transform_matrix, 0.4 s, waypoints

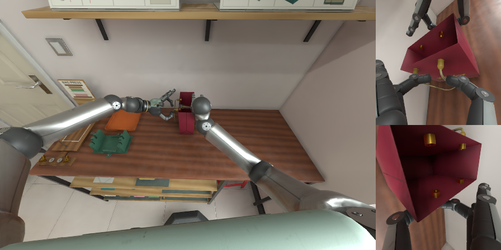R 669 -108 173, 70 -6 -71, 70 -9 70, 5, tips 0 -14 128, 23 85 143, 0 8 131, -23 78 145. L 686 31 173, 32 -82 -48, -74 9 -67, 26, tips 0 23 129, 23 -103 129, 0 -21 131, -23 -103 129. Base. Camera 134 -7 668, 65 -6 -76, -9 -100 0
right matrix: 0.107 0.704 0.702 0.669 0.994 -0.087 -0.064 -0.108 0.016 0.704 -0.710 0.173; gripper: 0.005; thumb: 0.000 -0.014 0.128; index: 0.023 0.085 0.143; middle: 0.000 0.008 0.131; ring: -0.023 0.078 0.145
left matrix: -0.589 -0.741 0.324 0.686 -0.568 0.094 -0.818 0.031 0.575 -0.665 -0.476 0.173; gripper: 0.026; thumb: 0.000 0.023 0.129; index: 0.023 -0.103 0.129; middle: 0.000 -0.021 0.131; ring: -0.023 -0.103 0.129
base: 0.000 0.000 0.000

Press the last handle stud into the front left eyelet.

right matrix: 0.107 0.704 0.702 0.669 0.994 -0.087 -0.064 -0.107 0.016 0.704 -0.710 0.174; gripper: 0.007; thumb: 0.000 -0.015 0.128; index: 0.023 0.084 0.144; middle: 0.000 0.009 0.130; ring: -0.023 0.077 0.145
left matrix: -0.579 -0.742 0.338 0.688 -0.583 0.086 -0.808 0.067 0.571 -0.665 -0.482 0.180; middle: 0.000 -0.022 0.131
